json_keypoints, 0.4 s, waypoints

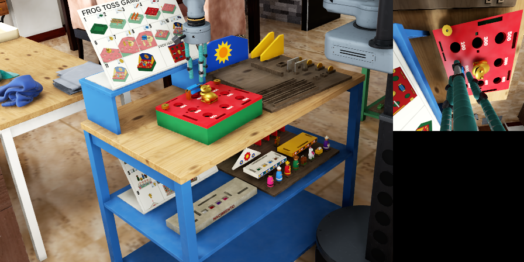R 550 382 151, 5 0 -100, -82 -57 -4, 42. Base. Camera -751 1508 816, 68 -57 -46, -67 -74 -8
{"arm": {"points": [544.2, 381.9, 271.0, 575.8, 399.1, 152.5, 525.0, 364.2, 149.9]}, "base": [0.0, 0.0, 0.000]}

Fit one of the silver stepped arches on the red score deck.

{"arm": {"points": [542.7, 289.3, 291.4, 569.2, 307.0, 172.4, 525.1, 273.0, 170.5]}}
